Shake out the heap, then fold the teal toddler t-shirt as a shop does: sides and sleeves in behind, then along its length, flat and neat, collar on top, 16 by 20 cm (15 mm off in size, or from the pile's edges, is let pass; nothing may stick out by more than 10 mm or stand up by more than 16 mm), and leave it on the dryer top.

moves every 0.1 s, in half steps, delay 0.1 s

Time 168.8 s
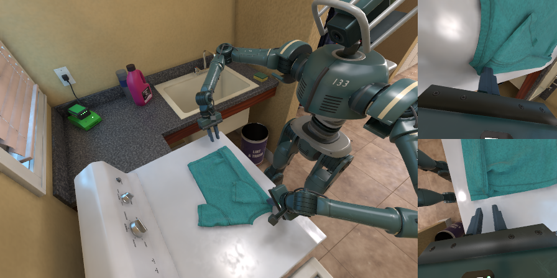C545 R498672419518594472416500446022e517600501 L549684341475585547462447576000e634625294

R492482500
hold
hold
hold
R494502493503490503500 L503494497498500498510
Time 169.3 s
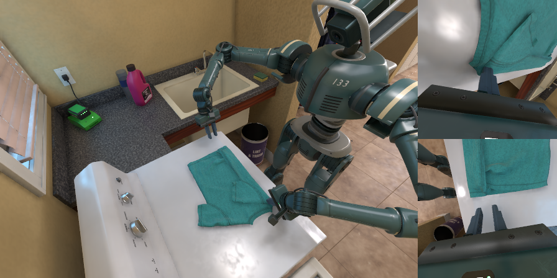C545 R497668419518595474418500443022e516599500 L549684341475585547462447576000e634625294

R489502486505482505503 L503480495493500497508
R486500483506478507500 L500468492493500495500
R486500483504476507500 L500462492491500496504
R483500481504474507500e487494462 L501466494491500496500
R481500478504474507500e489488461 L501476494491500496509
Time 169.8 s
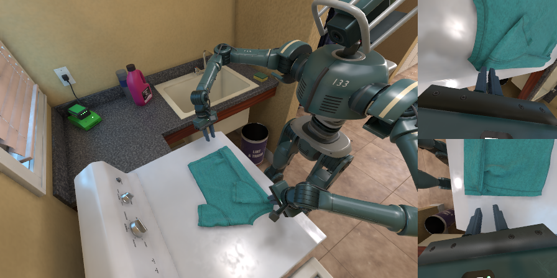C545 R493668415517597482431498427025e513598492 L550676340477589540460454579010e633621293

R478500476504474509500e489494460 L494490493489500498500
R478500474504472509500 L486498493488498501505
R478500474506472509500 L476500493488498503500
R476502475506472509500 L467502491489498505505
R475500473504472509500 L458502487487496505500
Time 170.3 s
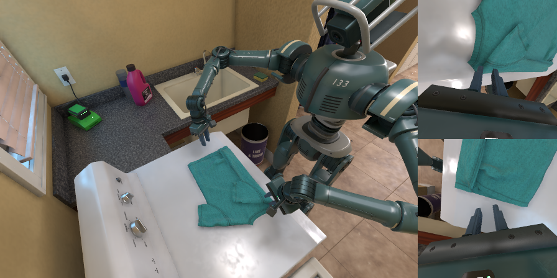C545 R487668408512599490453497412025e510598480 L545675337476592531459462583025e628620294

R475500473504472509500 L450502489485496506505
R475500473504472509500 L443502486485496506500
R475502473506472509503 L439502485485496506505
R478502474506472509500 L435502484482496504500
R478502474504474509500 L430500483483496506504
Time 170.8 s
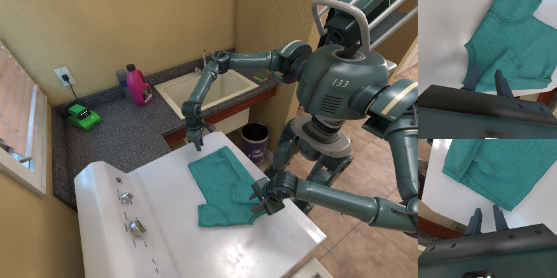C545 R480669401506600497478499403028e509598468 L529675334471594516458472586035e615621297

R478500476504474509500 L426500482483496506500
R480500476504474507500 L424502483483496506505
R480502476503472505500 L424500483483496506500
R482506475500472502500 L426500482483496506505e440490534
R482510475500472500500 L427500484483496506500e445486535
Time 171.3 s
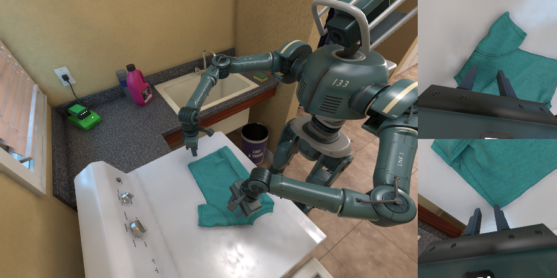C545 R475669394500600501503501400028e510599459 L509676329466594500455483588049e599620306

R482514475500472500500 L429500484483496506505
R484518475500472500500 L433500485485498506500
R484518477500472500500 L435500484485498506505
R485518479500474500500 L441500485485496506500
R485518481500474500500 L448498487485496506505
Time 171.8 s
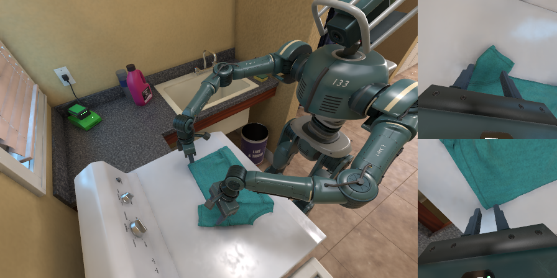C545 R470674388501600501529501404028e512604448 L491676325462591486453494588059e585618318

R488516482500476500500 L455498490485496506500
R491512486500478500500 L461498491487498505500
R494506491498486500500 L478500495
hold
L500500500
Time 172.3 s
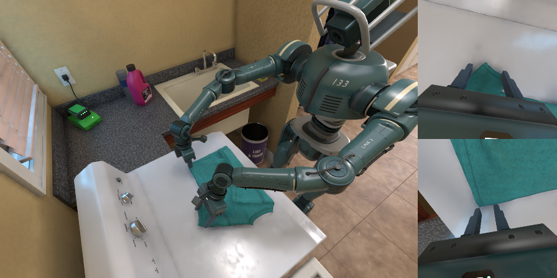C545 R468676385501600500544500410028e514607442 L483676324459589478452500588064e579617325

hold
hold
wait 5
R500506500 L498508498
R500514500 L496516499
R500520500 L494522499
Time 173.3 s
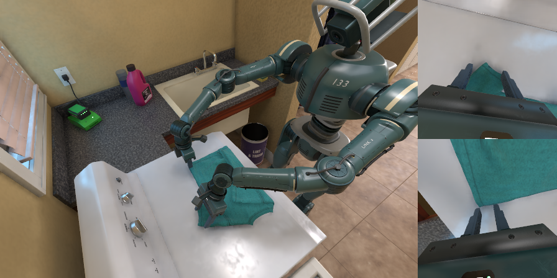C545 R468677385501600500543500410028e514608442 L483677323459589478452500588064e579618326

R498522498500500502500 L493522497498498502500
R498524498 L493522497
R500524498 L493524497
R498522500 L493522497
R498516500 L494518499
